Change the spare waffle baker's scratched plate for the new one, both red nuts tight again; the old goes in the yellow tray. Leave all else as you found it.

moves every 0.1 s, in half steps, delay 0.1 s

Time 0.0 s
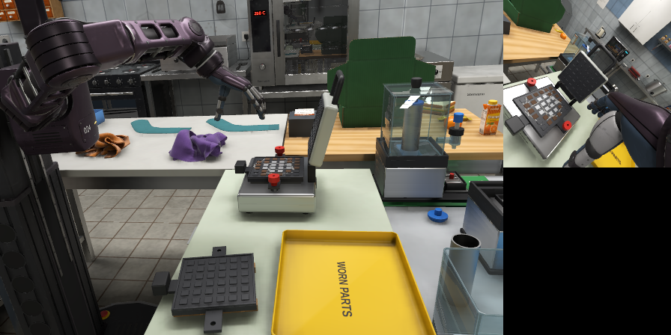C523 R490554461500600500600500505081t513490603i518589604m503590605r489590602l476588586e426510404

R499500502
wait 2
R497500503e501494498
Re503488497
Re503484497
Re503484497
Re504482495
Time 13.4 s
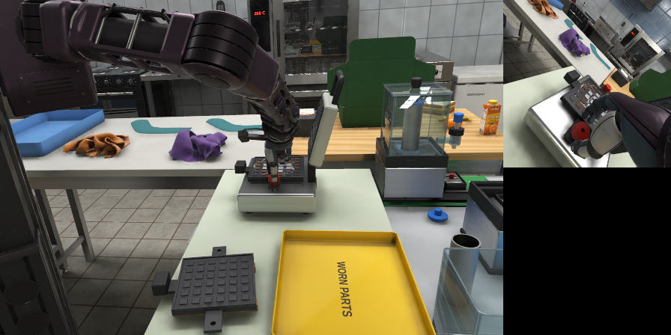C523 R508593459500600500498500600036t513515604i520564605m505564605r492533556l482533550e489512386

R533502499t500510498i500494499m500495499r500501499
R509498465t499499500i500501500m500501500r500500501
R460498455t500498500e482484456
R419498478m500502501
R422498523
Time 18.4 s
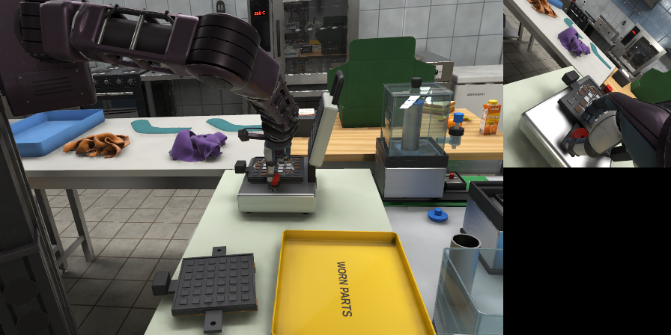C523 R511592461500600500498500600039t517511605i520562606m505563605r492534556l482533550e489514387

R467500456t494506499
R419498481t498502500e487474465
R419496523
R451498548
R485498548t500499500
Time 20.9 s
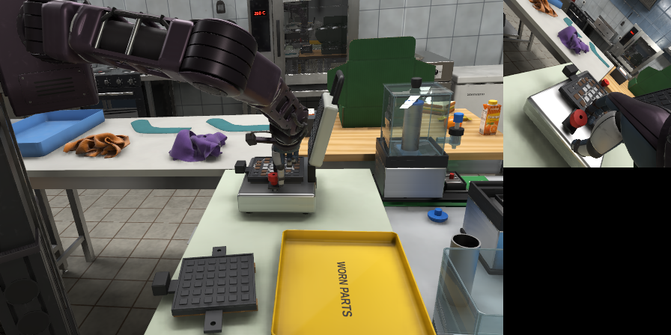C523 R505592456500600500498500600036t512517605i520564606m505566606r492534556l482533550e487512381

R458498549
R531498547
R578502522
R571500479
R536498452
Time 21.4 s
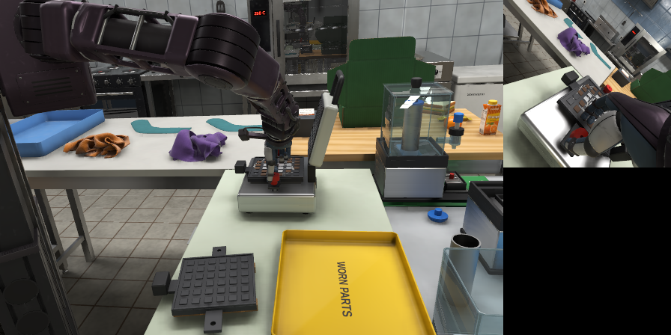C523 R511592461500600500498500600039t518511605i520562606m505563605r492534556l482533550e489513387

R467500456t493506499
R418498482t498502500
R419498523e506476505
R458498549t501499500e520488538
R531498547
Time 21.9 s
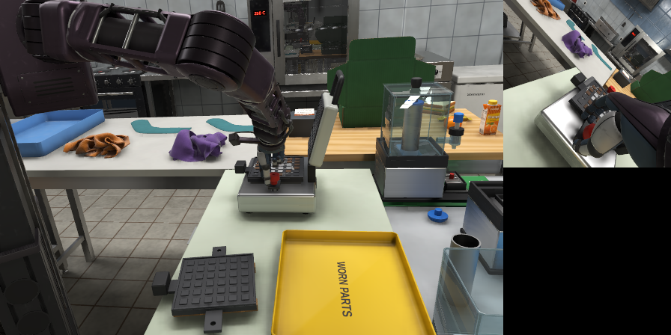C523 R502592461500600500498500600034t512516605i520563606m505563606r492534556l482533550e488510384

R578500522
R571500479
R536498452t492505500
R467502456t494506499
R419498481t498502500
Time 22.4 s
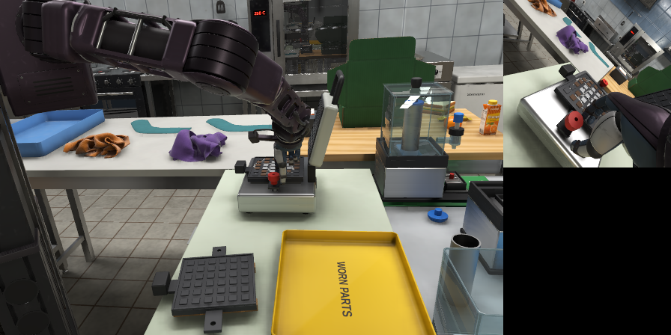C523 R509592455500600500498500600036t513516604i519567606m505563605r492534556l482533550e487513383

R421496524e506476505
R460498550
R531498547t501500500
R577502521
R572500478
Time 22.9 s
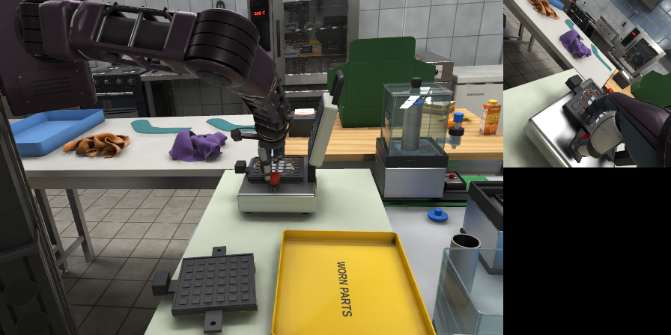C523 R507592462499600499498501600038t523512605i520563606m505563605r492534556l482533550e489512388

R536498452t492504500
R467502456t495505500
R418498482t498502500
R421496524t498501500e504476501
R458498546500502500500
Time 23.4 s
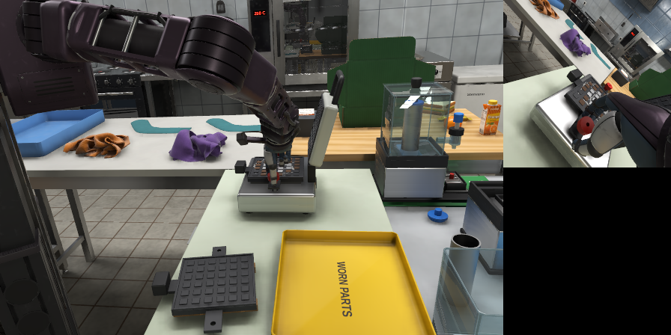C523 R502592456500600500498500600035t512516605i520563606m505564606r492534556l482533550e487511381

R508498533500510500500
R536502502500518500500
R534500482500518500500
R517500486
R503500497500504500500
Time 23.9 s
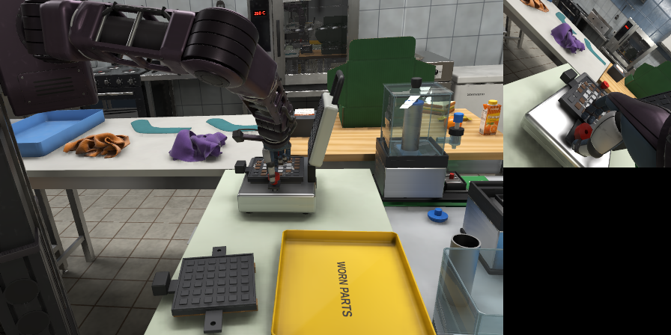C523 R507592458500600500508500600034t512516605i520562606m505563605r492534556l482533550e488510384

R499500502
hold
hold
hold
hold
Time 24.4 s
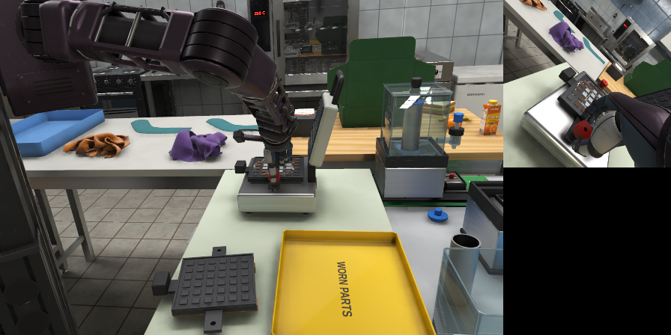C523 R507592458500600500509500600034t512516605i520562606m505563605r492534556l482533550e488511384

hold
Rt500506500i500494500m500495500
R497500503498498499500
R497500503498496499500t500506500i500494500m500495500
Rt500501500i500494500m500494500
R496498502500496500500i500494500m500494500
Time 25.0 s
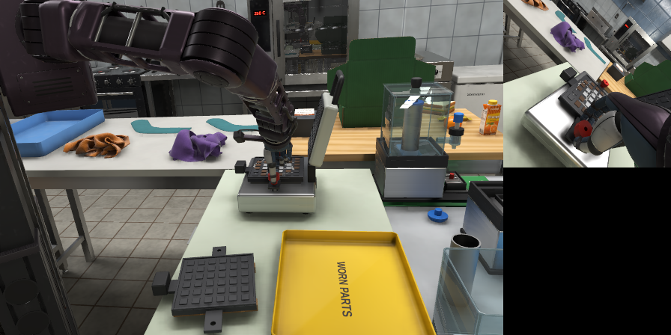C523 R507592458500600500507500600023t512520605i520555606m505556606r492534556l482533550e488511384

R497498500500492500500i500494500m500494500
R498500499500472500500t501507498i499498499m500499499
R500500500500452500500t502515496i499496498m500497497r500500498l500500499
R497498500500440500500t502521494i498493497m500493496l501500498
R497494503500440500500i499490497m500491496r500500497
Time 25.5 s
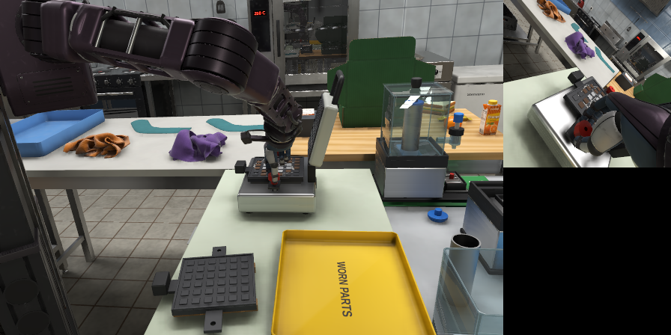C523 R507592458500600500476500597020t513522604i520554606m505555605r492534554l482533548e488515385

R497486503500458500500l501500498
R495478503500480500500r500500498l500500498
R480472501500498500500r500500498
R463474500500508500500i498491497r500500498l500500498e494474476
R446488498500516500500
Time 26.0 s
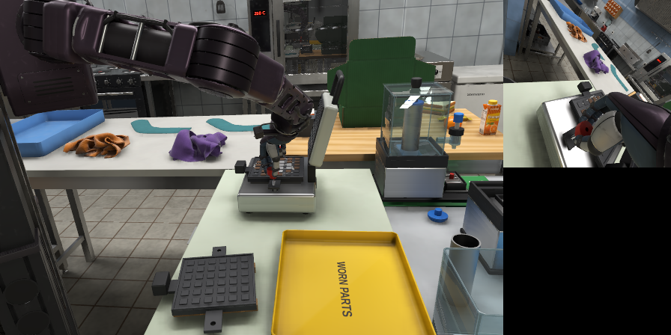C523 R504588458500600500465500594019t513523604i521552605m505555605r492533551l482533546e488514385

R438506499500522500500r500500498l500501498
R446530498500518500500
R466548500500512500500r500500498
R484548500
R493536502
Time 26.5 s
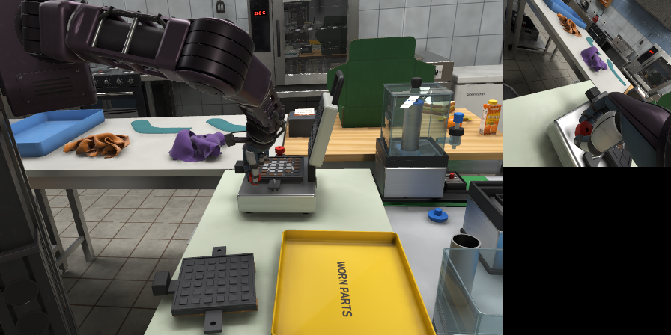C523 R495594458500600500476500597019t513522604i520552605m505555605r492533549l482534544e487514383

R496518502r500501499l500501499
R499506502
hold
hold
Rt501514496i499495498m499493497r500501499
R499500502500498500500t500505499i500498499m500498499r500501500
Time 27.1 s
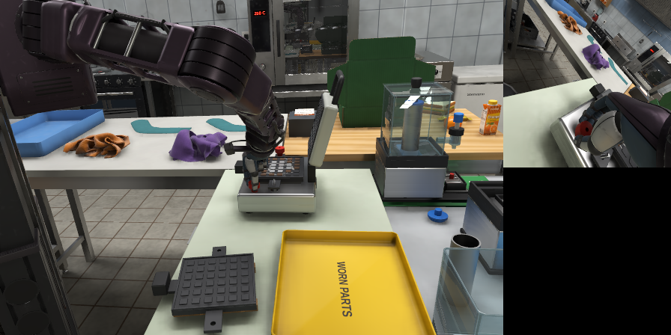C523 R494597458500600500476500597019t513522604i520552605m505555605r492534548l482535543e487516384

Rt500499500i500501500m500501500r500499500
R499496502t500497500i500503500m501503500r500499501
R499478504t500495500i500505500m500505500
R504460514500504500500t500486500i500518500m500515500r500500503l501498502
R516450546500514500500t500489500i499515500m500513500r500499503l501498503e516472524
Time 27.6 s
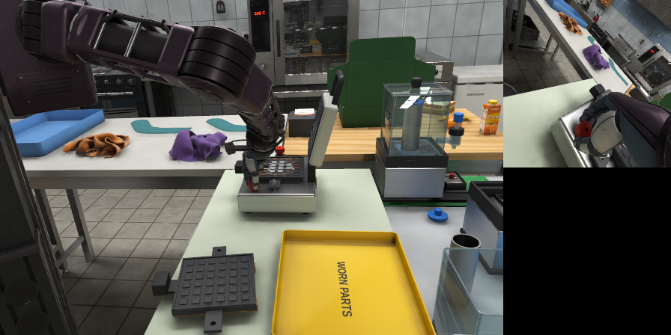C523 R495595458500600500476500597027t512518605i521556605m505559605r492534548l482535543e487514383

R530452581500524500500m500508500r500500505l500499505e530468557
R543460613500530500500t500498500i499503500l500500503e538470588
R546468624500530500500l500499502
R548472625500530500500r500500502l500499502
R546472624501532498500l500500501
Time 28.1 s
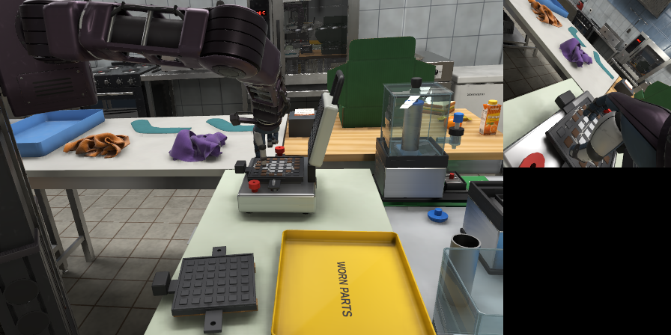C523 R503585479499600500495500600049t512509605i520570605m505570605r492534554l482533548e494509403

R546474621501532498500l500500501
R543480616501530498500l500500501
R532498588501522498500
R518516553501514498500e496508560
R507522522e497510534
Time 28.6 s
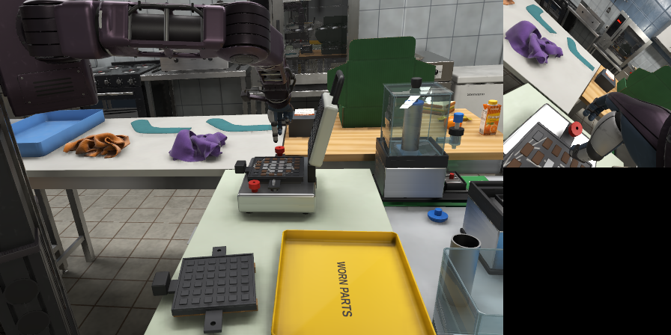C523 R513582505499600500517500598049t512509605i520570605m505570605r492533555l482532550e495509424

R502514507498504499500e497506513
Re499508504
hold
hold
R497498503
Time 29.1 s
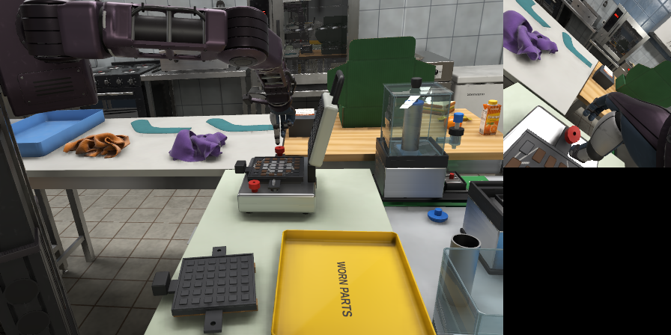C523 R514584506500600500520501598049t512509605i520570605m505570605r492533555l482532550e495510426

hold
hold
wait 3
R498516499t500504500i500495500m500495500
R498534499503500500500
R498546499t500504500i500495500m500495500
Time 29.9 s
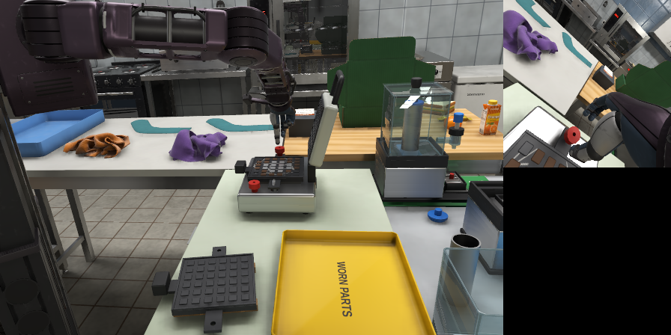C523 R514586507500600500520500598045t512510605i520568605m505568605r492533555l482532550e495512427

R502542501t500504500i500496500m500496500
R524528512t500501500i501500500m500499500
R541512517t500505500i500497500m500498500
R529502491t500502500i500499500m500499500
R500498460t500507499i499496500m500497500e509484465
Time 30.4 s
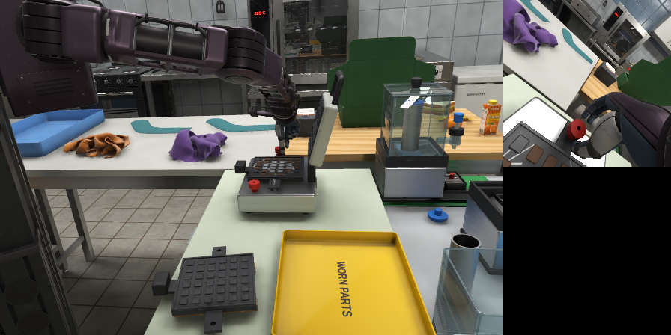C523 R519593508499600501520499598036t513515605i520563605m505563605r492533555l482532550e493520430

R449498464t500500499i500499500m500499500e513458464
R416496496t500499500i500501500
R425500538m500501500
R467500556i501494499
R537498540498500499500
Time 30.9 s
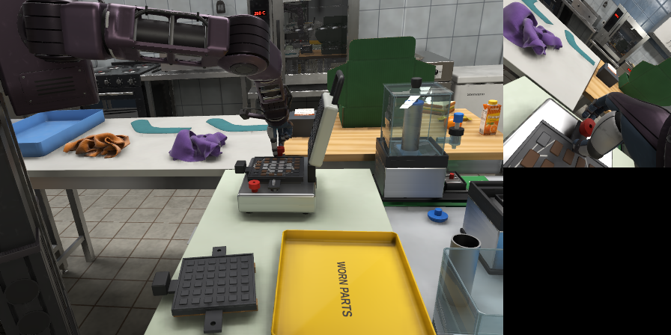C523 R509593509500600501520499598035t512516605i520563605m505563605r492533555l482532550e494514430

R578498504i500499500
R565500461500500500500
R527500441t493506500
R459502462t495506499e513462461
R416496499t498502500
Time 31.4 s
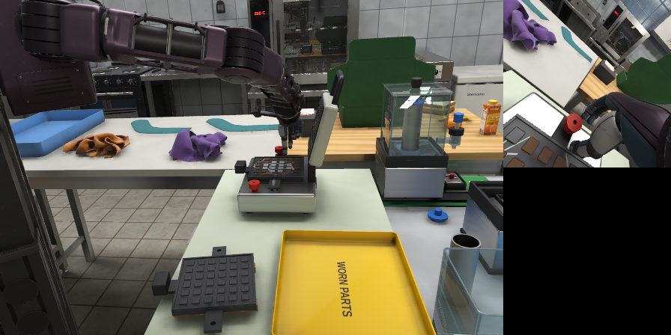C523 R519593503500600500520500598035t514515605i520562605m505563605r492533555l482532550e494516426

R425496538
R466498555i501494500
R537498537
R580500502
R565500461
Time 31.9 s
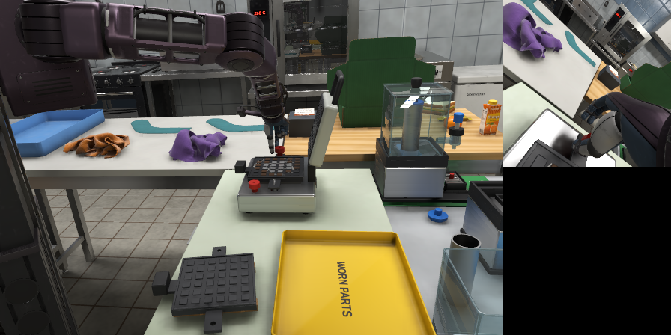C523 R513593511500600500520500598036t518514605i520562606m505563605r492533555l482532550e493516433

R527500441t491505499
R458502463t496505499
R416498499t499501499e508460494
R424496540i500499499
R466498555i500494499
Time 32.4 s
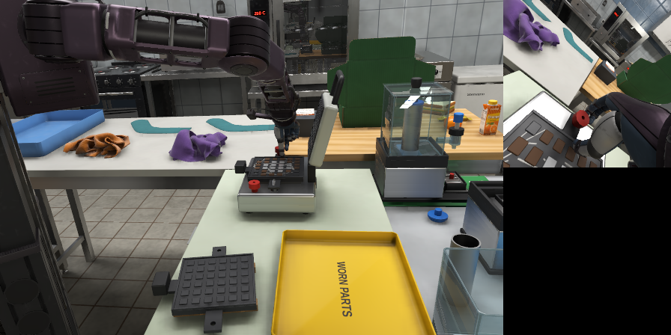C523 R512593505500600501520499598037t512516604i520565606m505567606r492533555l482532550e495512428

R536496538
R581500504
R565500464
R527500441t492506500
R456502462t496505500i500501500
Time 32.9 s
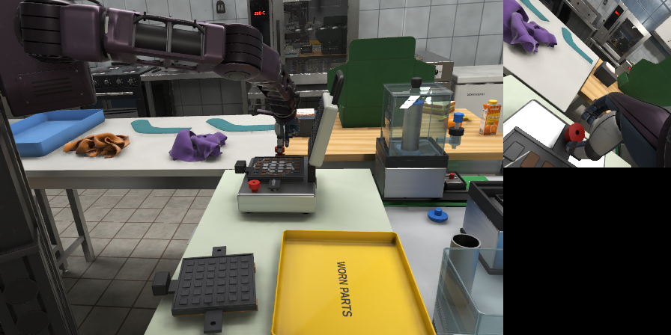C523 R519592506500600500520500598036t514514604i520562605m505563605r492533555l482532550e494517428

R415498498t499502500e508466488
R424496540
R467498556i501493500
R538496538i500498500
R581500504
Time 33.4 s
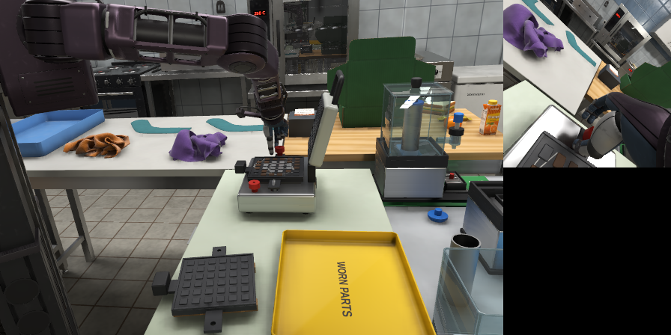C523 R511592511500600500520500598034t513516604i520562605m505563605r492533555l482532550e493515432

R565502461
R527500441t493505500
R459502462t495505500
R416498499t499501500
R424498540e500470537
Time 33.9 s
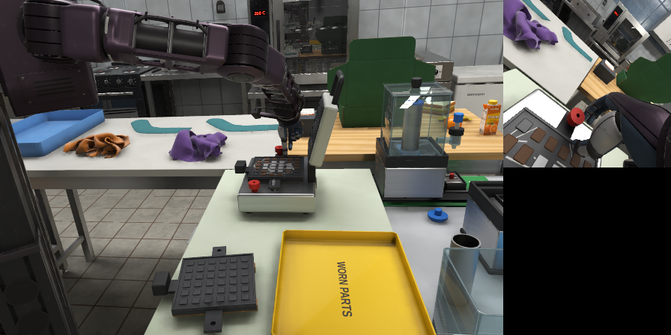C523 R514593504500600501520499598038t513516604i519568606m505565605r492533555l482532550e495514426

R465498557i501493500
R538496538i500498500
R581500504
R565500461i500501500
R527500441t493505500
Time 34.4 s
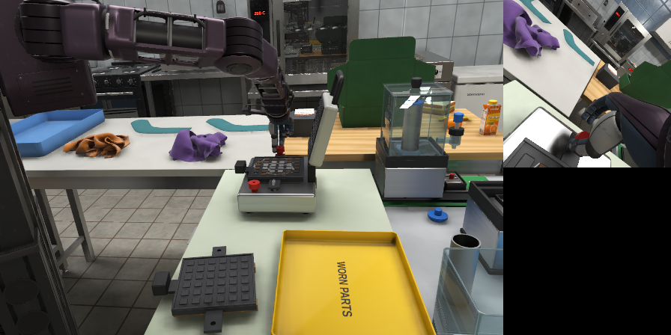C523 R517592509500600500520500598041t521509605i520562605m505563605r492533555l482532550e493517431

R458502463t494505500
R416498499t498502500e506464487
R424496540
R467498556i501494499
R538498538
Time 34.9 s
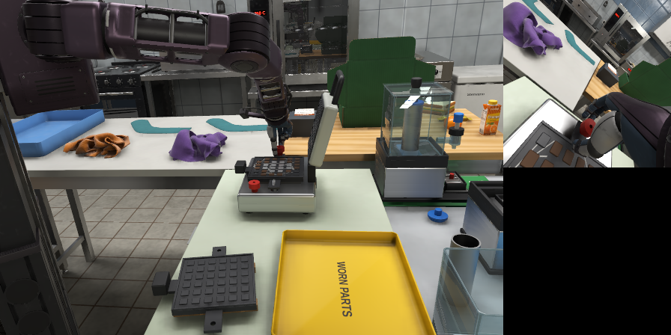C523 R509592509500600500520500598034t512516605i520563605m505563605r492533555l482532550e494513430

R580500502
R565500461
R527500441t493504500
R459502462t494505499
R418498498t498502499
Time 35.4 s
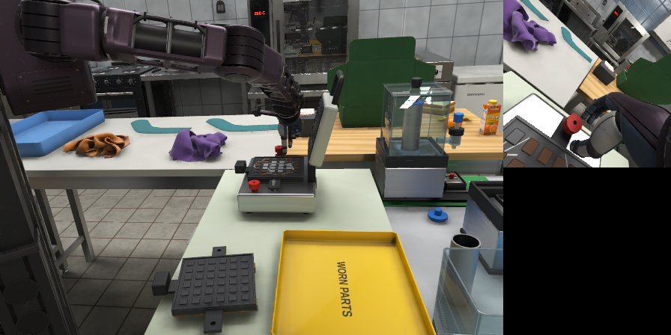C523 R519593503500600500520500598035t514515605i520562605m505563605r492533555l482532550e494516425

R424496540t498501500i500499500e500466537
R459498557i500494500
R492496546
R502500523
hold
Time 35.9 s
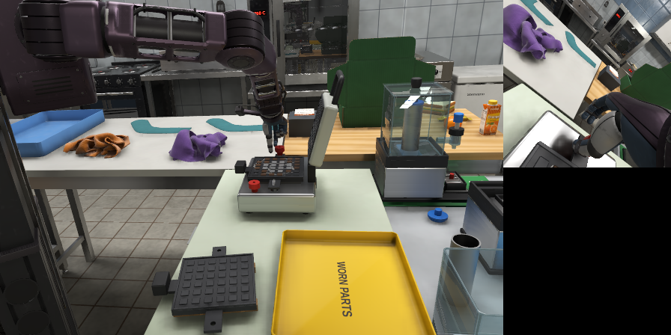C523 R509592511500600500520500598034t512516605i520562605m505563605r492533555l482532550e493513434

hold
Ri500501500
R521498497
R564498489
R574500469
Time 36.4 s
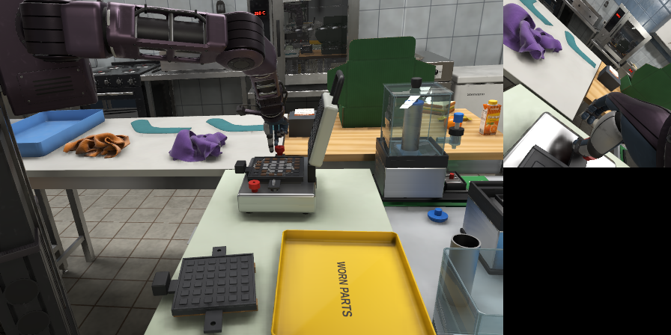C523 R513592511500600500520500598036t519514605i520563605m505563605r492533555l482532550e493515433

R548500444t494501500
R495500451t491507499
R432502478t497503499
R416496520e503470508
R439498553t499500500i501494499e495496540
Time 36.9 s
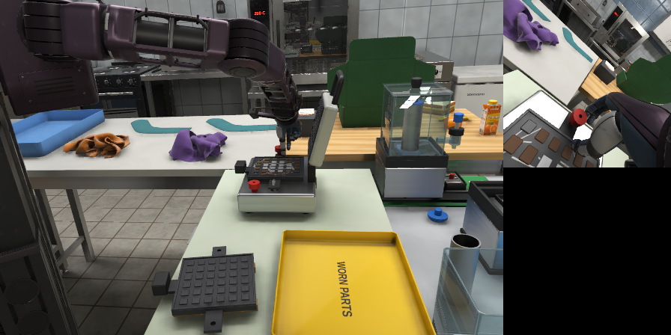C523 R512592505500600501520499598037t513517604i519566606m505567606r492533555l482532550e495512427

R502498549e490524542
R567498523i500499500
R579500481
R548500447
R492500451t491508500
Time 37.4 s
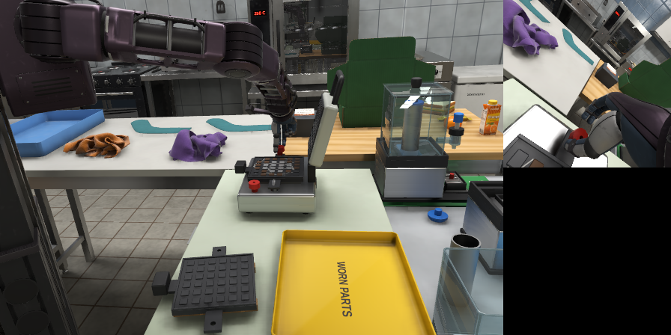C523 R518592508500600500520500598038t517512605i520563605m505563605r492533555l482532550e493518429

R430500480
R416496520t500501500
R439498553
R502498549
R565498522t500499500
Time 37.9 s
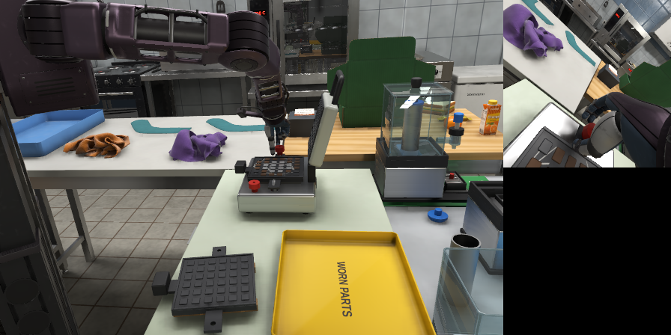C523 R509592510500600500520500598034t513517605i520563605m505563605r492533555l482532550e494513432

R579500481
R550500445
R493500449t492507500
R430500480t497503500
R415496522t499501500
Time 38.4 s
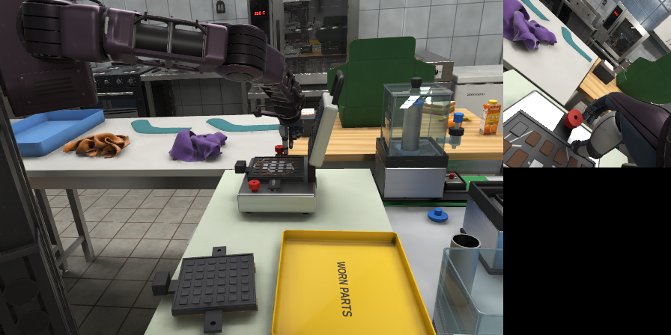C523 R518592503500600501520499598035t513515605i519564605m505563605r492533555l482532550e495514425

R439498553
R502498549
R567498523
R579500481
R550500445
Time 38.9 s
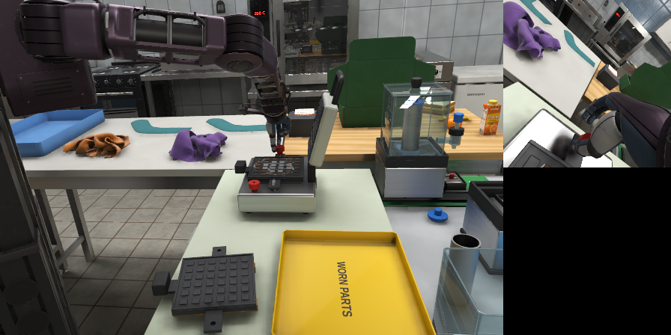C523 R515592510499600500520500598040t522510605i520563605m505563605r492533555l482532550e493517432

R491502450t492509499
R430500480t498503499
R415496522t500501500e504472514
R442498553
R504498548
